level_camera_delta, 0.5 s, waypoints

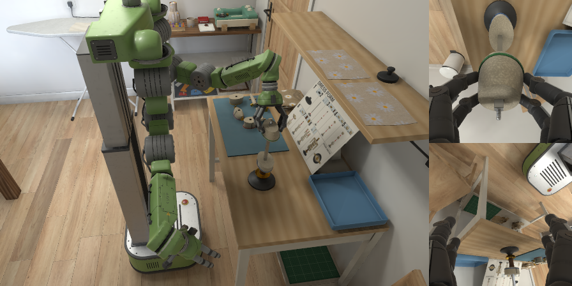R -51 928 521, 30 86 42, -74 -6 67, 126, tips 18 -74 147, 18 74 147, -18 74 147, -18 -74 147. L 226 741 917, 7 88 -46, 99 -1 13, 59, tips 19 38 146, 18 -37 146, -18 -35 146, -18 35 146. Base. Camera 1049, 0 67 75, 100 -1 0

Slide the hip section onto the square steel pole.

R500500500i500500500m500500500r500500500 L500593500500500500485t500490498i500514498m500512498r500488498 B500500500
